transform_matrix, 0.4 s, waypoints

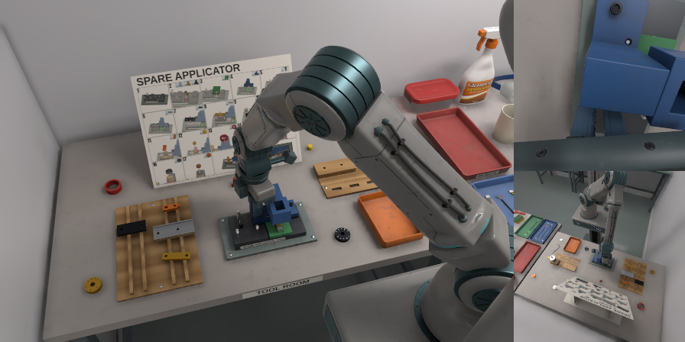R 452 286 858, 0 0 -100, -97 -24 0, 8. Base. Camera -194 429 1677, 68 -16 -72, -25 -97 -2
matrix: 0.235 -0.972 -0.005 0.452 -0.972 -0.235 0.003 0.286 -0.004 0.004 -1.000 0.858; gripper: 0.008
base: 0.000 0.000 0.000

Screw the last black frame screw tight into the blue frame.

matrix: -0.624 -0.781 -0.001 0.451 -0.781 0.624 0.007 0.286 -0.004 0.005 -1.000 0.858; gripper: 0.000
